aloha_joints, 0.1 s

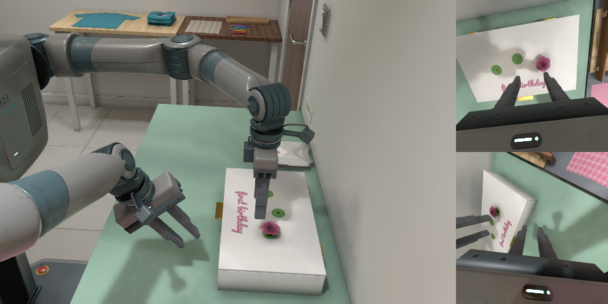R joints 116 54 -123 137 -119 54 -18, 546 -202 110, 47 25 -85, -81 -27 -53, 29. L joints 96 -5 -93 53 97 -91 58, 704 -101 130, 1 0 -100, 0 -100 0, 63. Torso joints 600. Base. Camera 639 -818 723, -2 84 -54, 100 4 4
[1.683, -0.084, -1.617, 0.931, 1.686, -1.580, 1.012, 0.49, 2.018, 0.949, -2.141, 2.391, -2.069, 0.936, -0.308, 0.22, 0.600, 0.000, 0.000, 0.000]

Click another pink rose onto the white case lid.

[1.694, 0.085, -1.619, 1.264, 1.698, -1.564, 1.174, 0.49, 2.016, 0.949, -2.142, 2.391, -2.072, 0.936, -0.306, 0.22, 0.600, 0.000, 0.000, 0.000]
